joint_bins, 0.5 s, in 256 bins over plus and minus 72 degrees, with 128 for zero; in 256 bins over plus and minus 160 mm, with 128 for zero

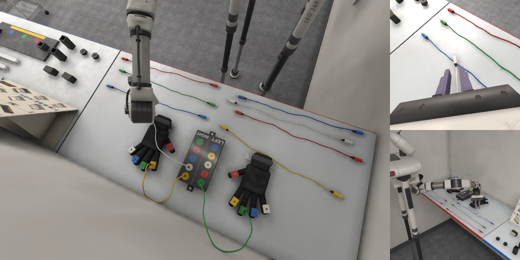R joints 51 105 -119 85 87 -98 -32, 728 -267 910, -31 -57 -76, -88 47 0, 20. Torso joints 675. Base. Camera 873 119 1534, -21 -21 -95, -50 86 -7

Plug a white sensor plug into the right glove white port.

139 125 128 132 125 135 126 47 128 128 128 128
